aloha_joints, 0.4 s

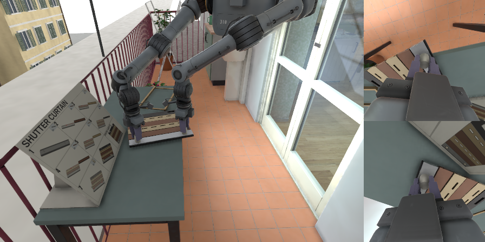R joints 54 10 -35 28 -67 -53 84, 609 -208 47, 0 0 -100, -10 -100 0, 25. L joints 79 -10 -125 69 -55 2 -83, 424 -65 47, -1 0 -100, 97 25 0, 25. Torso joints 550. Base. Camera 1091 464 639, -65 -53 -54, -62 79 -3
[1.386, -0.183, -2.189, 1.200, -0.967, 0.033, -1.443, 0.27, 0.936, 0.171, -0.619, 0.496, -1.170, -0.931, 1.468, 0.26, 0.550, 0.000, 0.000, 0.000]

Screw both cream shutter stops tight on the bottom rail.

[1.390, -0.182, -2.193, 1.201, -0.957, 0.041, -1.730, 0.16, 0.907, 0.168, -0.548, 0.525, -1.158, -0.995, 1.716, 0.16, 0.549, 0.000, 0.000, 0.000]
